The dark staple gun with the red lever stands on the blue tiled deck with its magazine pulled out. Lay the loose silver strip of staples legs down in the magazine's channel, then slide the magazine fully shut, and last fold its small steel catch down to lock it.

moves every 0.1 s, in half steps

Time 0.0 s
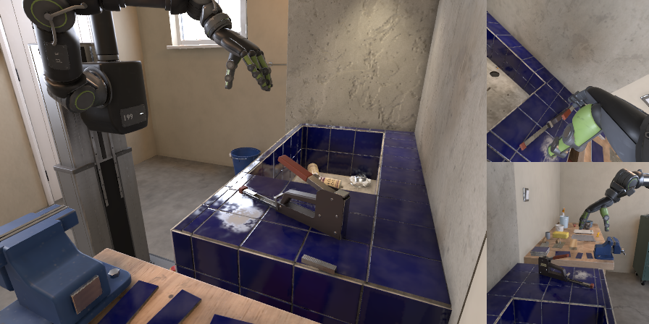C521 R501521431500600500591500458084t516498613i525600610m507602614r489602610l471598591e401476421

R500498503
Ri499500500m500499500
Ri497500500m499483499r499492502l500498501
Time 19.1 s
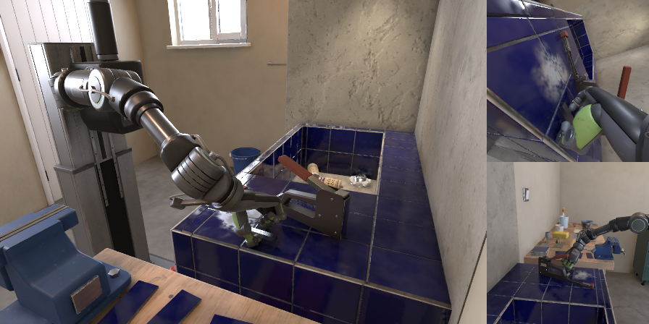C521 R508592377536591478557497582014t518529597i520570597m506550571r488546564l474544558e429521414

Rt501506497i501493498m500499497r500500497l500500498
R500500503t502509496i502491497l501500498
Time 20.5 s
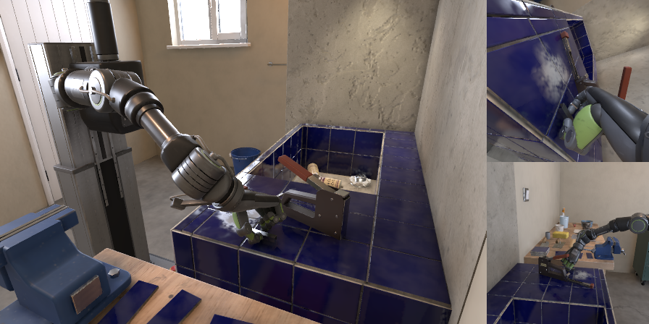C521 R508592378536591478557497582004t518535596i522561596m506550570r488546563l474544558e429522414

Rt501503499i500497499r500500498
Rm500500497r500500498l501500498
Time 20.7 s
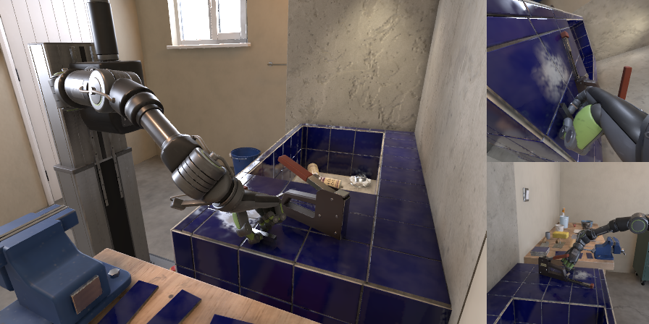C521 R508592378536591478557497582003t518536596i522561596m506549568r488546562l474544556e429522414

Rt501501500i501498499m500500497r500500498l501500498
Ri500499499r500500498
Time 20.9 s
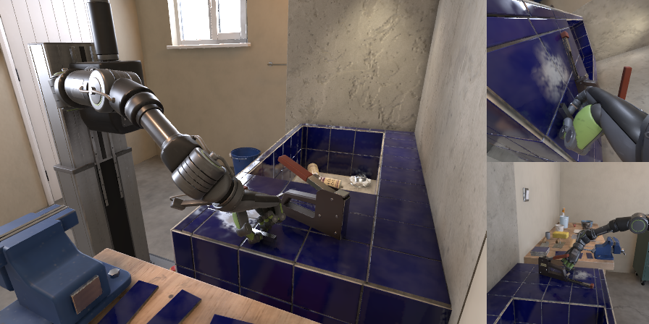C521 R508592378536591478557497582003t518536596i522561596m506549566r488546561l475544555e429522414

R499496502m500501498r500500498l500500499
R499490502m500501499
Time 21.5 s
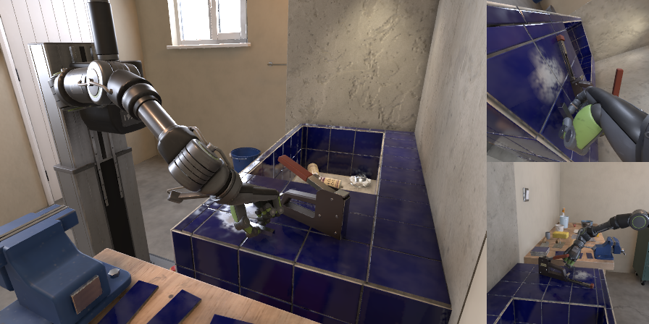C521 R507587377536591478557497582004t519536596i522561596m506550565r488546559l475544554e429515414

R467456540500510500500e474396518
R473464565500512500500
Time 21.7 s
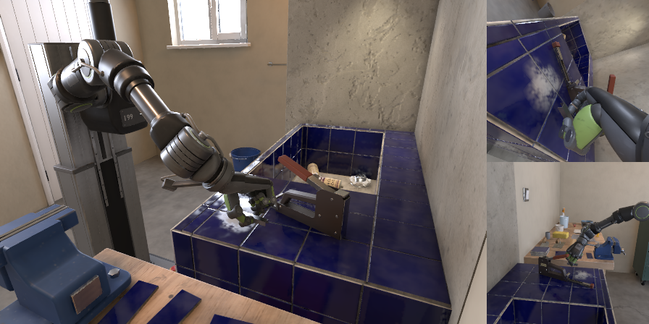C521 R504583381536590477561497580004t519536596i522561596m506550565r488546559l475544554e426504415

R486478582500514500500t500502500i501498500
R500492590500514500500i501497499
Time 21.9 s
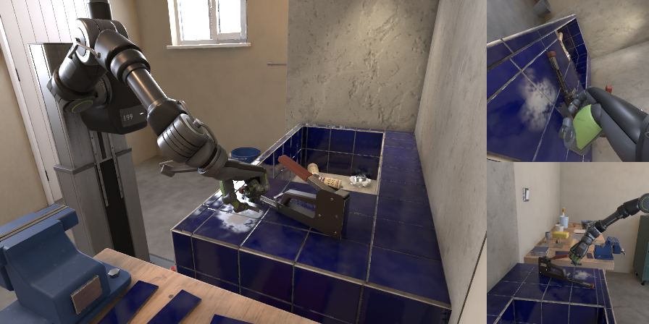C521 R502580390535590474565497576004t519536596i522561596m506550565r488546559l475544554e424494420

R513500590500512503500t500503499r500501499l500501499
R526508585500512503500t500504498i500496498m500500499
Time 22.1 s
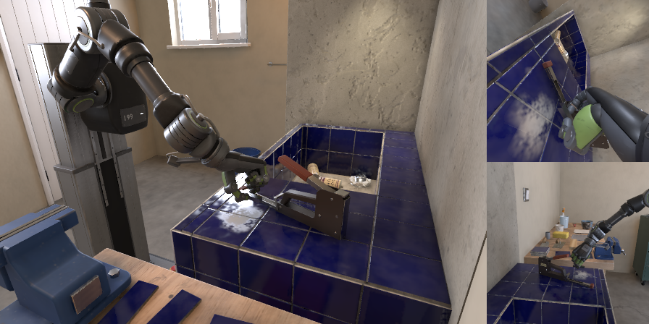C521 R503580399533590473569497573004t519536597i522561596m506550565r488547559l475544554e424490424

R535514576502512501500r500501498e512494524
R537518561500512500500t500503499i500497498l500500499
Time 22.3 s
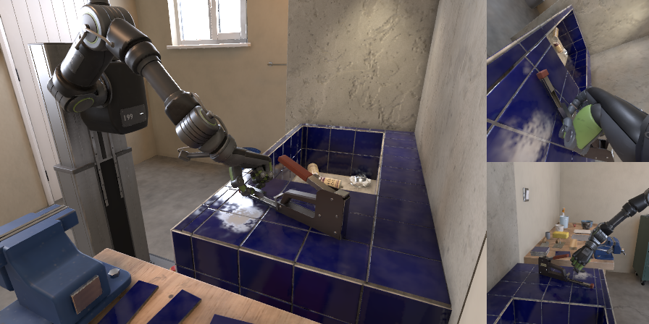C521 R507582408531591471572497569003t518536596i522561596m506550564r488547558l474545553e425489427

R534522541500512500500
R523520520t500502500i500498499r500500501l500500501
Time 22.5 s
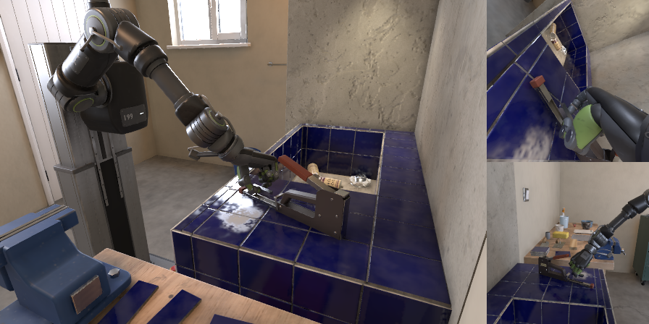C521 R511584412529591470575498566003t518536596i522561596m506550564r488548557l474545552e427491429

R511514508501502498500m500500501
R503508502r500499501
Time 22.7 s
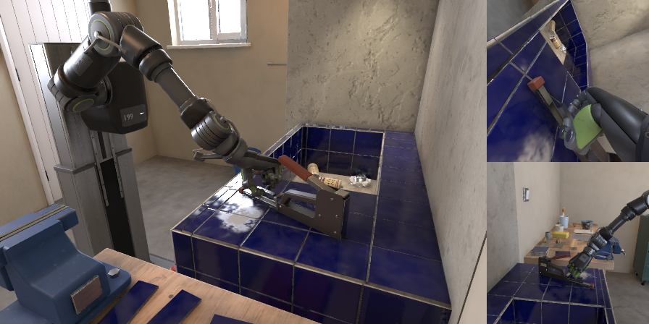C521 R512586413529591470576497565003t518536597i522561596m506550564r488547558l474545553e429492429

Rr500499501
Rm500500501
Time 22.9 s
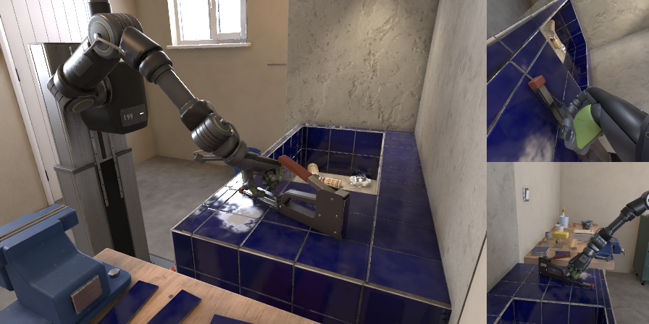C521 R512586413530591470576497565003t518536597i522561596m506550565r488547558l474545554e429493428

hold
hold
R499504504
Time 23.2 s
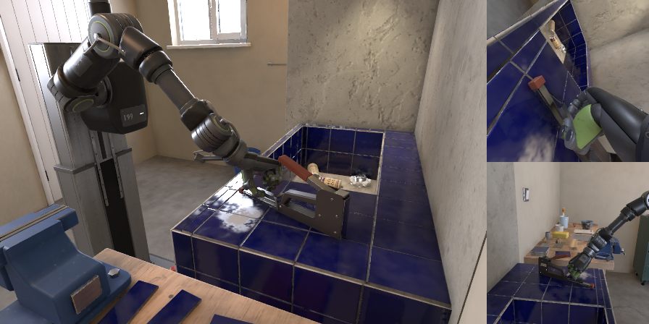C521 R512586413530591470576497565003t518536597i522561596m506550565r488547559l474545554e429493428

R498508506
R499510504
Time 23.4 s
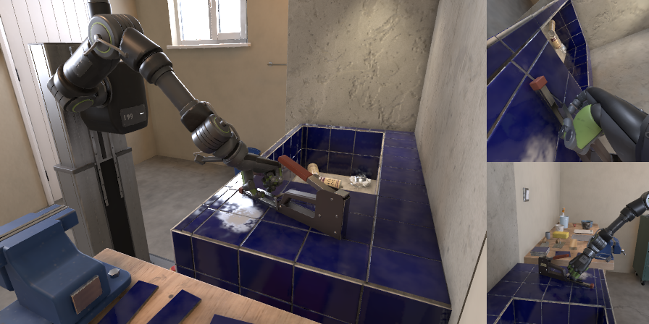C521 R512588413530591470576497565003t518536597i522561596m506550565r488547559l474545554e429493428

R499510502
R499506502
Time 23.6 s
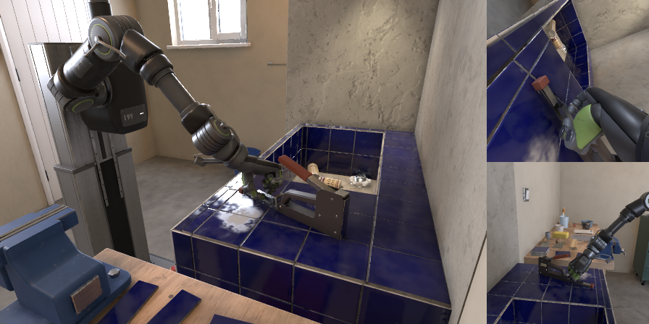C521 R512589413530591470576497565003t518536597i522561596m506550565r488547559l474545554e429494427

R499504502
hold
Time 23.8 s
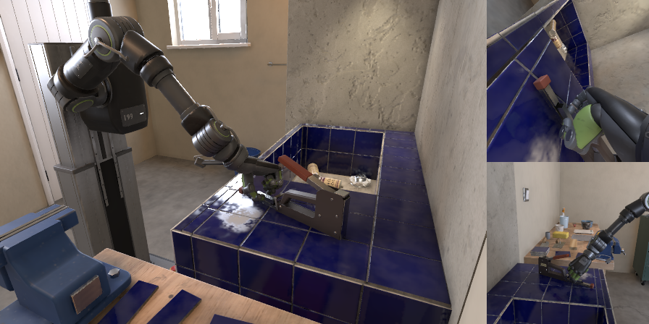C521 R512590413530591470576497565003t518536597i522561596m506550565r488547559l474545554e429495427

hold
hold
R498498503500498500500
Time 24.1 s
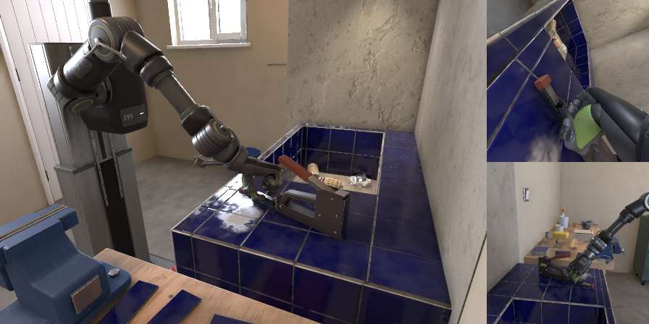C521 R512590413530591470576497565003t518536597i522561596m506550565r488547559l474545554e429495427

hold
hold
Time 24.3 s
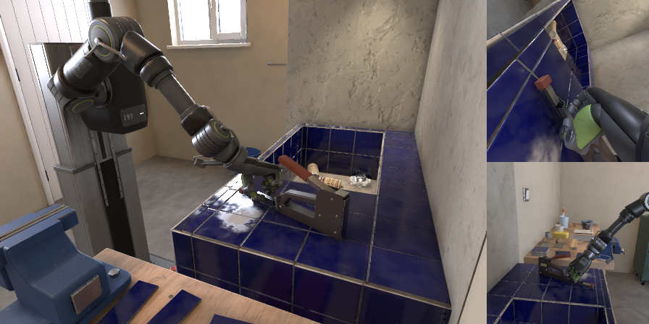C521 R512590413530591470575497566003t518536597i522561596m506550565r488547559l474545554e429495427

R499498502
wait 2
R500500500t500501499i500499499
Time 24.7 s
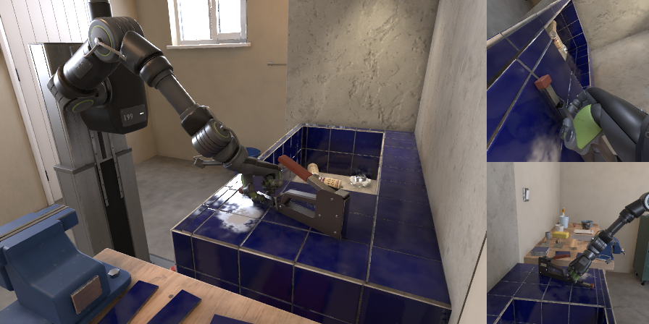C521 R512590413530591470575497566003t518536597i522561596m506550565r488547559l474545554e429495427

Rt500500499i500499500
Rt500499500i500501500
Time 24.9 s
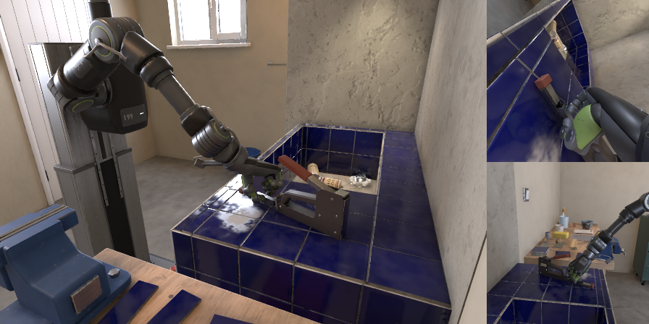C521 R512590413530591470575497566004t518536597i522561597m506550565r488547559l474545554e429495427

R498498503t500498500i500502500
Rt500497501i500503500
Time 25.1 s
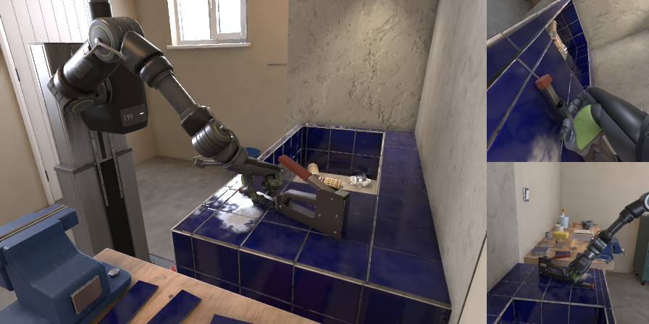C521 R512590413530591470575497566006t518535597i522563597m506550565r488547559l474545554e429495427

R496496505t500496501i499503501
R496492505i499505501m500500502r500500502l500500501
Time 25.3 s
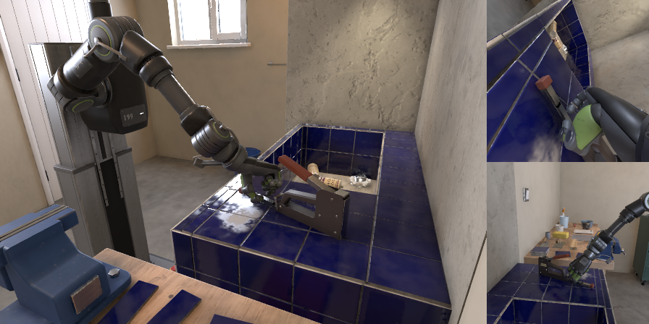C521 R512590414530591470575497566009t518532597i521565597m506550566r488547559l474545554e429495427

R496486505t500499500m500500503
R492478507m500500504l500500502
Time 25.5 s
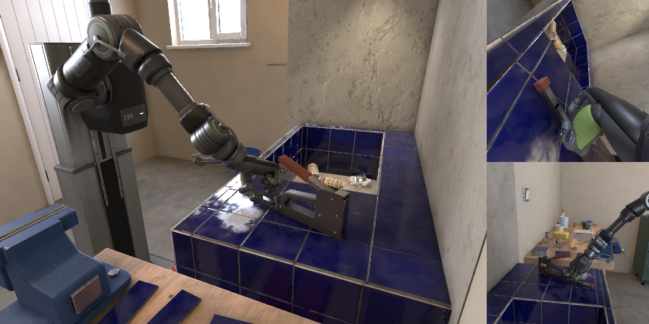C521 R511588414530591470575497566011t518532597i521568598m506550568r488546560l474545555e429494427

R487472510497502500500r500500503l500499503
R486476512m500500502l500499503
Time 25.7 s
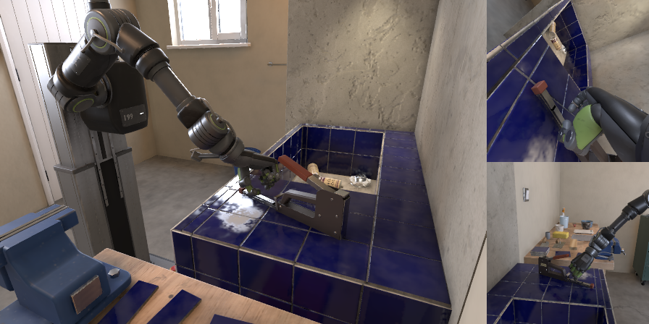C521 R510585415530590469576497565011t518532597i521568598m506550570r488546562l474544557e427491428

R487484510
R492492507r500500501
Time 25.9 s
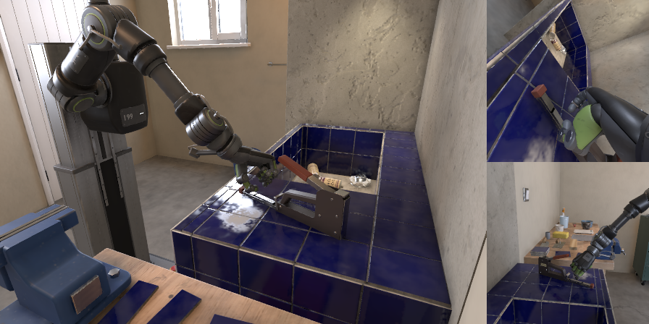C521 R509584416530590469576498565011t518532597i521568598m506550570r488546563l474544558e426489429

hold
hold
hold
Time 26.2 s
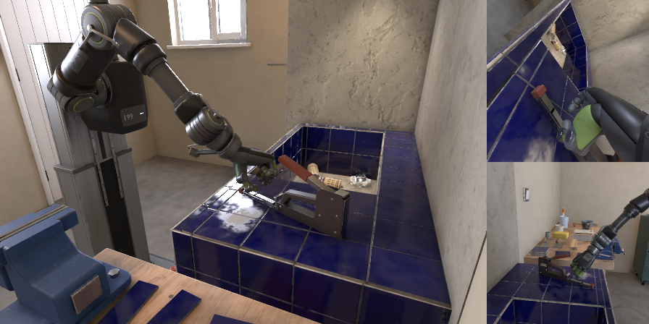C521 R509584416529590469576498565011t518532597i521568598m506550570r488546563l474544558e426488429

hold
R485500516t501505500i501495499
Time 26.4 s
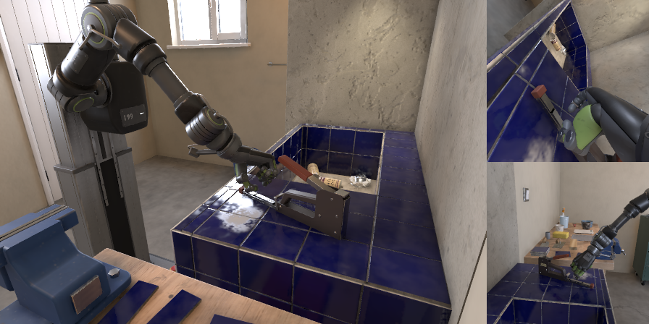C521 R508584416529590469576498565011t518532597i521568598m506550570r488546563l474544558e426488429

R472504531500502497500e466490465
R463502542498502496500i501495499e458490456
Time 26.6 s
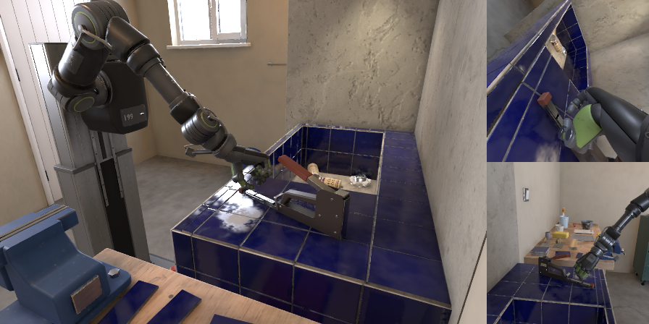C521 R505584420530590469576497564005t519536597i521564597m506550570r488546563l474544558e422487426

R454502551498498496500t500502500i501495499e474478495
R451506555497498498500i501495499
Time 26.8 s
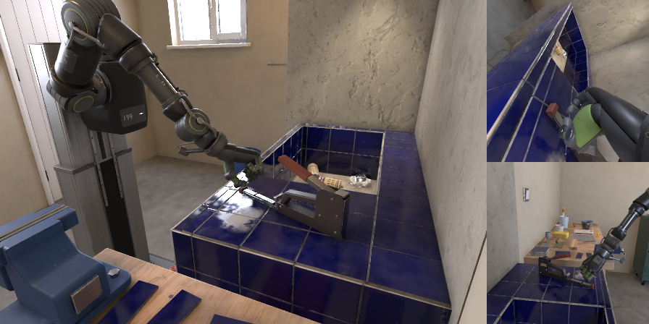C521 R499585425532589469576496565002t519537597i522561596m506550570r488546563l474544558e419485424

R452510554496500499500t500501500i501495499
R465516539497500498500t500503500i500496499
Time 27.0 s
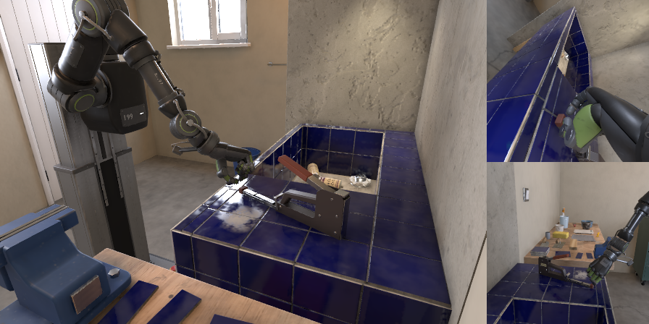C521 R495586431532589467576497565000t519538597i523558596m506550570r488546563l474544558e421481433

R481524518497500498500t500504500
R495524504497500498500t500505500
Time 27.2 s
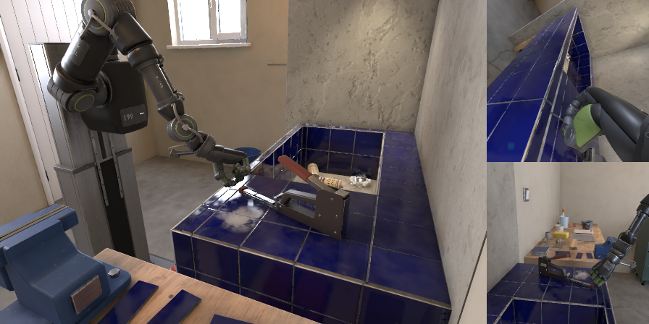C521 R493589432533588466576497565000t519540597i522557595m506550570r488546563l474544558e423481437

R504518498495500496500t500505500
R508510493495500496500t500505500
